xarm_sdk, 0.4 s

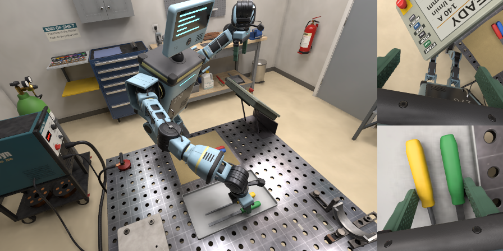R 673 -401 27, 15 20 -97, 81 -59 1, 67. L 411 133 449, 0 0 -100, 0 -100 0, 110. Base. Camera 754 -845 807, -46 63 -63, 84 54 -8
right.set_servo_cartesian([673.4, -400.9, 26.9, 179.7, -14.2, 54.1])
right.set_gripper_position(519)
left.set_servo_cartesian([411.0, 132.9, 449.4, 179.9, -0.1, 0.1])
left.set_gripper_position(850)
base.move(0.0, 0.0, 0.0)

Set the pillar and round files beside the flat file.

right.set_servo_cartesian([673.4, -400.9, 25.0, 179.6, -14.2, 54.0])
right.set_gripper_position(295)
left.set_servo_cartesian([411.1, 132.9, 449.3, 179.9, -0.1, 0.1])
